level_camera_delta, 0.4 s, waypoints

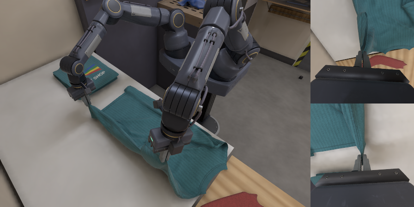R -331 666 589, 0 100 0, -69 0 -73, 4. L 30 522 242, -14 98 -15, 92 18 35, 3. Base. Camera 756, 0 75 66, 100 0 0

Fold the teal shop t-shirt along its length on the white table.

R500499500500500500502 L500498498500498500497 B500500500
